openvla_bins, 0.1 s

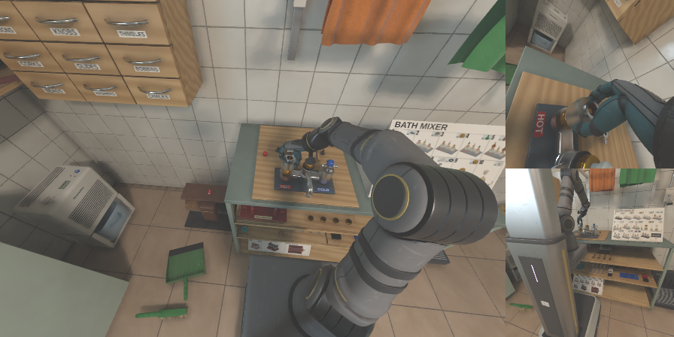R 135 -28 688, 0 64 77, -74 -52 43, 45, tips 12 10 105, 17 69 105, 4 68 105. Base. Camera 1405, 0 -63 -77

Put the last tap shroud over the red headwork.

128 130 131 128 128 128 95 128 128 128 128 128 128 128 128 128 128 128 128
